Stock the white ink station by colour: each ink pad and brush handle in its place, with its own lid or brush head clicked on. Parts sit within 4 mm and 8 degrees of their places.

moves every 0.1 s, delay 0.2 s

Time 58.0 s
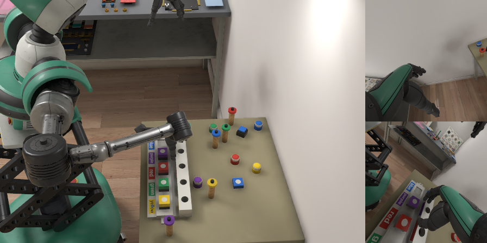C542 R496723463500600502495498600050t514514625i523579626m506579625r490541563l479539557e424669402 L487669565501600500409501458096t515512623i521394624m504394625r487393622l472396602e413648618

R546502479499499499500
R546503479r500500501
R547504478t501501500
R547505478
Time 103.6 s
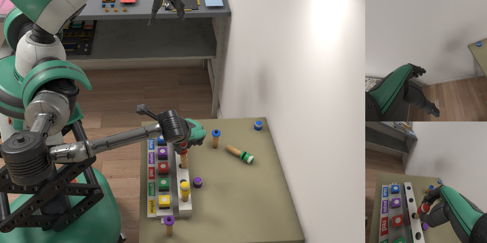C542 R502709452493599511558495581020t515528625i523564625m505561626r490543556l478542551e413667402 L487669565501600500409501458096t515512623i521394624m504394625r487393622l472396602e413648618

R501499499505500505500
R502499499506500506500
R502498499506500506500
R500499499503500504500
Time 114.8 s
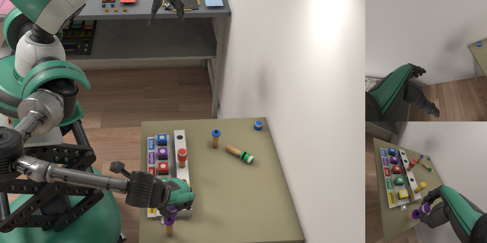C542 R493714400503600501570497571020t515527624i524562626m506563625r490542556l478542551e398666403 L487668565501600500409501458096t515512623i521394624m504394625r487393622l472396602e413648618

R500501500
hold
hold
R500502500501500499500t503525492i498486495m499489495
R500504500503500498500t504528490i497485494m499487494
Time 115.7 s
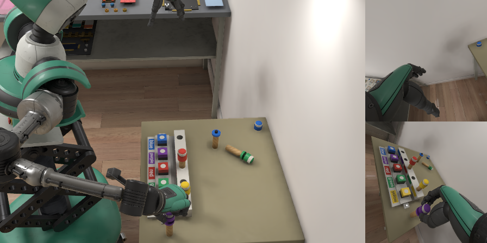C542 R492717399504600504571495570019t515527624i524561625m505562625r490543555l478542551e397668403 L487669565501600500409501458096t515512623i521394624m504394625r487393622l472396602e413648618

R500512499
Rt502529490i498486495m500489496
hold
hold
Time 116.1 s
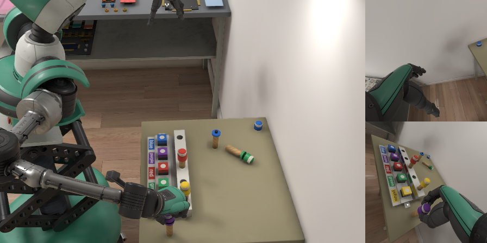C542 R492719399504600504571494570019t516527624i523561625m505561623r490543555l478542551e397668403 L486668566501600500409501458096t515512623i521394624m504394625r487393622l472396602e413648618

R500505499t502528490
R500499500t502526491i498487496m500490497
R500492502t502525492i498488496m500491497
R498484506t502524493
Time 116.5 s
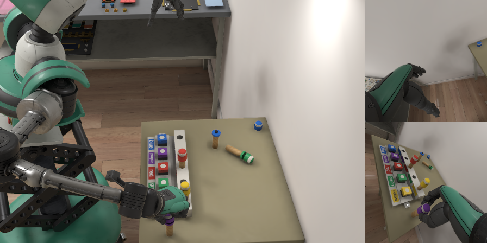C542 R492719399504600504571494570019t516527624i524561625m505561624r490543555l478542551e397668403 L487669565501600500409501458096t515512623i521394624m504394625r487393622l472396602e413648618

R492475517t502523493
R487472530t502522493e480503505
R485477542e478513504
R487485549e480520503
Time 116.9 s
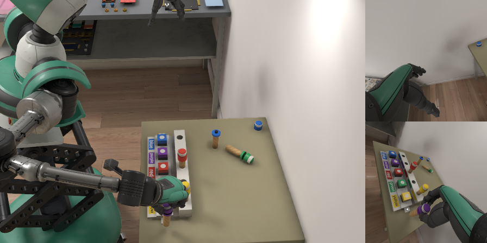C542 R490711404503600504571495570019t516528624i524562626m505562625r490543555l478542551e394666404 L487668565501600500409501458096t515512623i521394624m504394625r487393622l472396602e413648618

R491492552e488519501
R497497554
R503499555
R508500555
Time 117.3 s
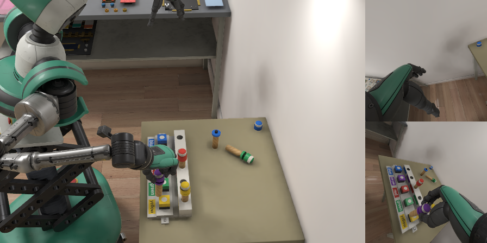C542 R485706425504600504571495570019t516528624i524562626m505562625r490543555l478542551e387673405 L487668565501600500409501458096t515512623i521394624m504394625r487393622l472396602e413648618

R514501553501500499500
R519502551
R523502549
R524502545
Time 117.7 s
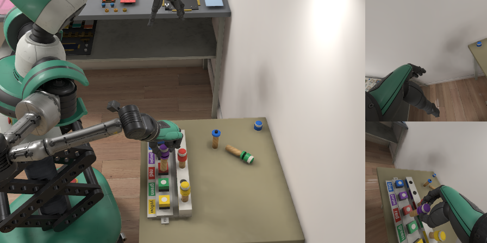C542 R488706445504600504571495570019t516528624i524562626m505562625r490543555l478542551e391670404 L487669565501600500409501458096t515512623i521394624m504394625r487393622l472396602e413648618

R522502536
R517502525
R510503513
R504504505
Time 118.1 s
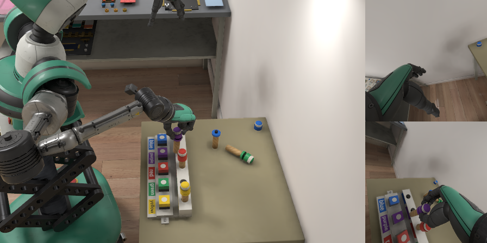C542 R498707466504600504571495570019t516528624i524562626m505562625r490543555l478542551e408666402 L487669565501600500409501458096t515512623i521394624m504394625r487393622l472396602e413648618

R501503500
hold
hold
R499500500t502521493i498488496m500490495
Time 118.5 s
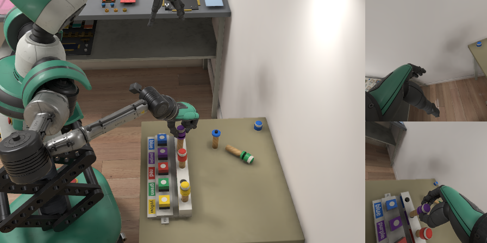C542 R500708468504600504571494570019t516528624i524562626m505562625r490543555l478542551e412666402 L487669565501600500409501458096t515512623i521394624m504394625r487393622l472396602e413648618

hold
R499501500498500497500
R499502501496500494500
R499504501
R499505500
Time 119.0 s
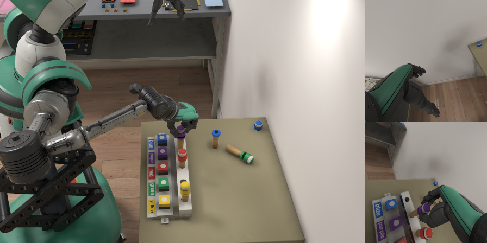C542 R500709468506600503571494570019t516527624i524562626m505562624r490543555l478542551e412666402 L487669565501600500409501458096t515512623i521394624m504394625r487393622l472396602e413648618

R500505500
R500505500499500500500
R499506500
R499506500
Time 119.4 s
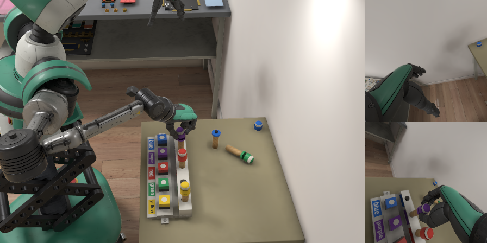C542 R500711468510600501571493570019t516527624i524562626m505562624r490543555l478542551e410665402 L487669565501600500409501458096t515512623i521394624m504394625r487393622l472396602e413648618

R500505500
R500505500
R500506500
R500506500
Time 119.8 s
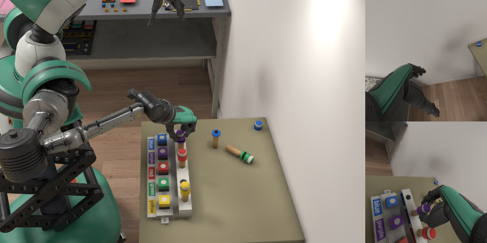C542 R500713468510600500571493570019t516527624i524562626m505562624r490543555l478542551e410665402 L487669565501600500409501458096t515512623i521394624m504394625r487393622l472396602e413648618

R500505500
hold
hold
hold
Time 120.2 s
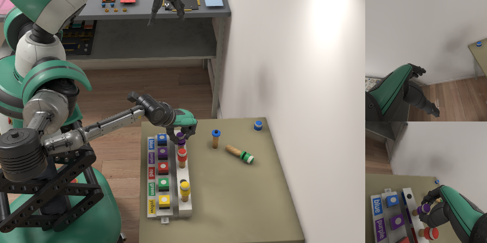C542 R500716468510600500571493570019t516527624i524562626m505562624r490543555l478542551e411665402 L487669565501600500409501458096t515512623i521394624m504394625r487393622l472396602e413648618

R499500500t501511497i499494498m500495498
R500501500t500501500i500499500m500499500
R501499499501499504500t500499500i500501500m500501500
R501497499502499507500t500499500i500502500m500502500
R501497499502500506500t500499500i500502500m500502500
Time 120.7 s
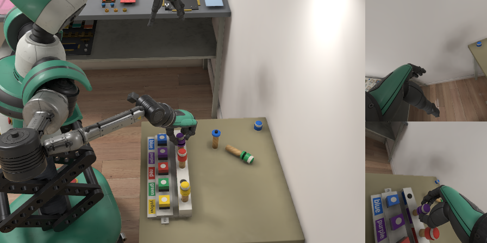C542 R500716468509600500571493570022t516526625i524562626m505562625r490543555l478542551e411665402 L487669565501600500409501458096t515512623i521394624m504394625r487393622l472396602e413648618

Rt500498500i500503500m500503500
Rt500497500i500506500m500505500r500498504l500498503
Rt500498500i499505500
R500500500t500501500m501503501r500498507l501498506
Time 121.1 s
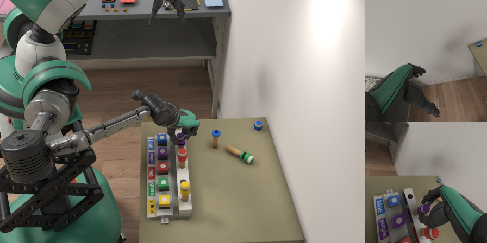C542 R500715468502600502571497570027t515524625i524566626m505566625r490543556l478542551e413666402 L487669565501600500409501458096t515512623i521394624m504394625r487393622l472396602e413648618

Rt500501500r500500504l500500504
Rr500500504l500500503
Rl500500502
Rt500501500i500498500m500499500r500499503l501499503
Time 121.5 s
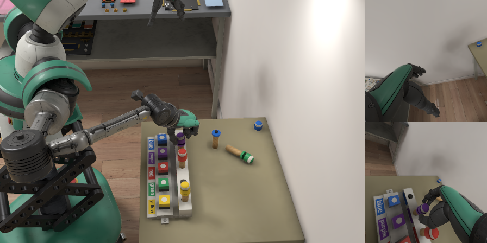C542 R500715468502600502571497570031t515523625i523570626m506570626r490541562l478540556e413666402 L487669565501600500409501458096t515512623i521394624m504394625r487393622l472396602e413648618

Rt500506500i500493500m500494500
hold
Rt499505500i500493500m500494500
Rt500500499i500498499m500494499
Rt500507498i500495498m500497498
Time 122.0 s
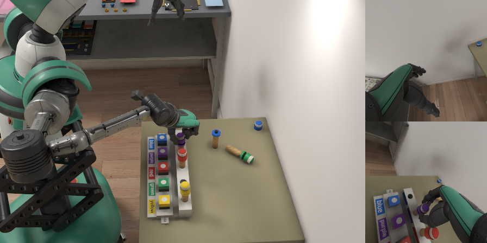C542 R500715468502600502571497570024t515526625i524566626m506565626r490540566l479539560e413666402 L487669565501600500409501458096t515512623i521394624m504394625r487393622l472396602e413648618

Rt502516496i499492498m500495498r500500498l500501498
Rt502523494i498490497m500494497r500500497l501500497
Rt502517496i498491498m500494498l501500497
Ri498490497r500500497l501500497
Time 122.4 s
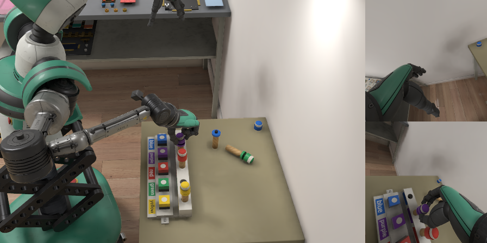C542 R500715468502600502571497570022t515526624i524564626m506563625r490540565l479539559e413666402 L487669565501600500409501458096t515512623i521394624m504394625r487393622l472396602e413648618

Rt502516495r500500497
Rt502517495m499493497l500500498
Rr500500497l500500498
Ri498489497l500500498
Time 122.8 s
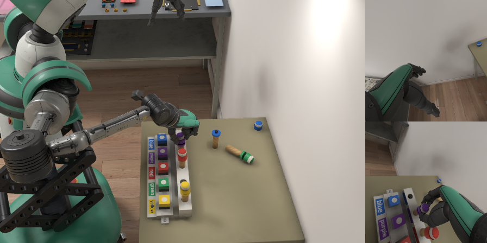C542 R500715468502600502571497570021t515528624i524564626m507563625r490540561l479539555e413666402 L487669565501600500409501458096t515512623i521394624m504394625r487393622l472396602e413648618

Rt502518495r500501497l500501498
Ri498489496m500493497l500501498
R501500499502500502500t503527490i498484494m500488495
R501502498505500505500t503530488i498482493m500487494r499501499l500501499
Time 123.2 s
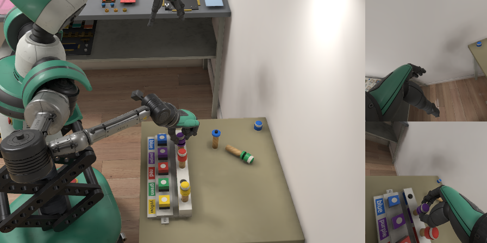C542 R500715468502600502571497570021t515528624i524564626m506563625r491540558l479540553e413666402 L487669565501600500409501458096t515512623i521394624m504394625r487393622l472396602e413648618

R501505498506500505500t503532488
R500509498t504533486i497482493m500485493r499501499l500501499
R499513499t504534485i496481493r500501499
R499516499
